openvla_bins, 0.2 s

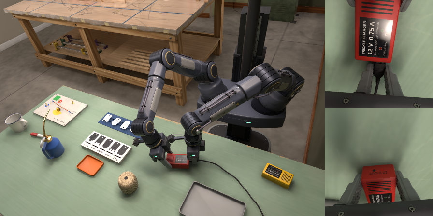R 31 226 1001, 48 68 55, 15 -68 72, 55. L 139 221 988, 14 73 67, 14 -68 72, 19. Camera 1667, -13 -73 -67

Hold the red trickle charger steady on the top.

130 128 127 128 128 128 104 124 128 129 128 128 128 1
